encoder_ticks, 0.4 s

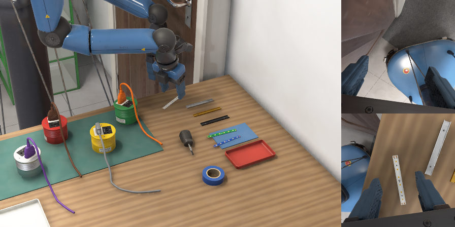R joints -16 -3 94 12 -82 128, 426 -71 825, 10 24 -97, 92 -39 0, 56. L joints -13 -16 93 1 -72 169, 328 154 746, 8 -4 -100, -41 -91 0, 94. Torso joints 772. Camera 757 -1558 1898, -18 77 -61, 97 24 2
1870,2016,3116,2184,1116,3501,56,1901,1867,3102,2061,1230,3966,94,772

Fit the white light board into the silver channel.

1859,2026,3065,2183,1159,3509,50,1901,1867,3102,2061,1230,3966,94,772
